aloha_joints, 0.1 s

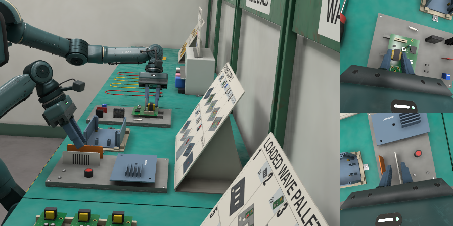R joints 20 47 -23 131 -145 95 43, 437 -251 80, 52 0 -85, 0 -100 0, 25. L joints 63 30 -36 38 -100 95 -92, 601 289 52, 0 -57 -82, -100 0 0, 25. Torso joints 333. Base. Camera 674 -1444 508, 0 96 -27, 100 2 5
[1.104, 0.519, -0.630, 0.669, -1.745, 1.665, -1.599, 0.23, 0.350, 0.814, -0.410, 2.290, -2.525, 1.663, 0.756, 0.23, 0.333, 0.000, 0.000, 0.000]

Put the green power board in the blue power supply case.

[1.103, 0.525, -0.628, 0.693, -1.742, 1.672, -1.580, 0.00, 0.349, 0.815, -0.409, 2.290, -2.525, 1.663, 0.756, 0.23, 0.333, 0.000, 0.000, 0.000]
